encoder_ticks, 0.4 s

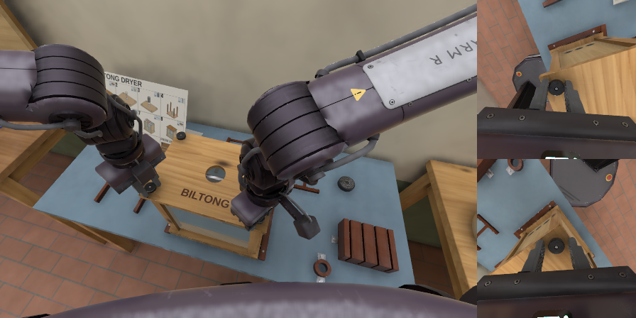R joints 122 25 -106 136 -68 18 164, 290 -58 303, 0 0 -100, -61 79 0, 38. L joints 134 44 -129 129 -66 19 -144, 378 182 303, 0 0 -100, 73 -69 0, 25. Torso joints 758. Base. Head -4 54. Camera 128 -4 739, 58 -4 -81, -7 -100 0
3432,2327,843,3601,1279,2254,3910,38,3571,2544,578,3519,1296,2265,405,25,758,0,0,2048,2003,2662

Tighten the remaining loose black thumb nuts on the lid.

3432,2327,844,3601,1279,2254,3910,38,3572,2543,577,3519,1298,2267,372,0,758,0,0,2048,2004,2662
